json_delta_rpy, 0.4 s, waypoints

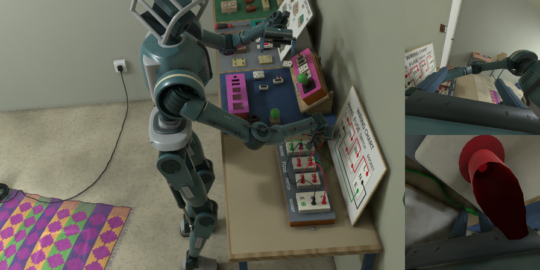R 605 -48 835, 21 46 -86, -91 41 0, 24. L 430 59 1230, -15 -99 -7, -98 14 14, 110. Base. Camera 200 -1568 2320, -5 73 -68, 100 -2 -9

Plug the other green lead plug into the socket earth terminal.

{"right": {"position": {"x": -0.8, "y": -0.6, "z": -2.0}, "rotation": {"roll": -0.1, "pitch": 0.1, "yaw": 0.1}, "grip": 0.00}, "left": {"position": {"x": 0.4, "y": 0.1, "z": -0.3}}}
